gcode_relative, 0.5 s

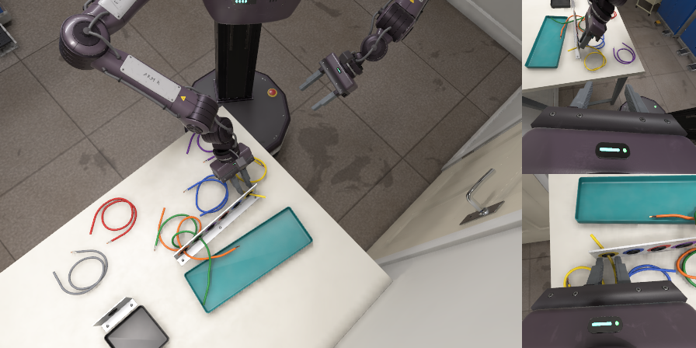R 565 -86 59, 51 30 -81, 51 -86 1, 21. L 369 125 187, 25 -75 -61, -95 -32 0, 60. Camera 894 -195 1136, -31 14 -94, 17 98 9

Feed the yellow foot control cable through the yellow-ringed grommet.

T1 G91 G1 X-0.3 Y1.0 Z24.9 A-1.6 B2.9 C1.9 S34.6
T2 G91 G1 X0.1 Y-0.3 Z0.0
